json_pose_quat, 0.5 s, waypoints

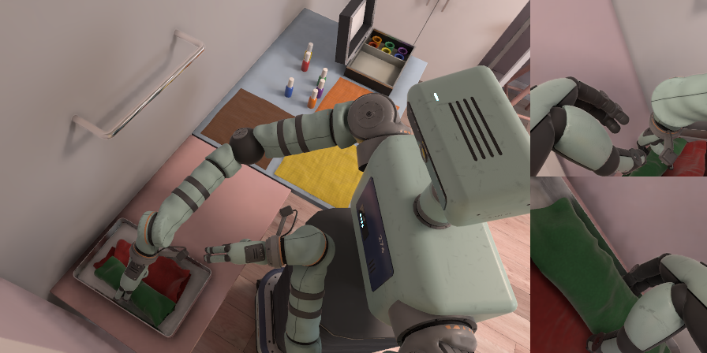R 598 10 26, 19 -3 -98, 52 85 7, 46, tips 13 10 105, 18 68 106, 3 68 105. L 389 -15 220, 62 -28 -73, -77 -40 -50, 30, tips 13 -18 105, 18 -60 106, 4 -61 106. Base. Camera 379 240 969, -11 -50 -86, -99 4 11
{"right": {"position": [0.598, 0.010, 0.026], "rotation": [0.094, 0.273, 0.957, 0.011], "gripper": 0.046, "thumb": [0.013, 0.010, 0.105], "index": [0.018, 0.068, 0.106], "middle": [0.003, 0.068, 0.105]}, "left": {"position": [0.389, -0.015, 0.220], "rotation": [0.071, -0.755, 0.545, -0.359], "gripper": 0.030, "thumb": [0.013, -0.018, 0.105], "index": [0.018, -0.060, 0.106], "middle": [0.004, -0.061, 0.106]}, "base": [0.000, 0.000, 0.000]}

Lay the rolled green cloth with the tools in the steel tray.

{"right": {"position": [0.594, 0.005, 0.055], "rotation": [0.092, 0.272, 0.958, 0.002], "middle": [0.003, 0.068, 0.106]}, "left": {"index": [0.018, -0.061, 0.106], "middle": [0.003, -0.061, 0.105]}, "base": [0.000, 0.000, 0.001]}
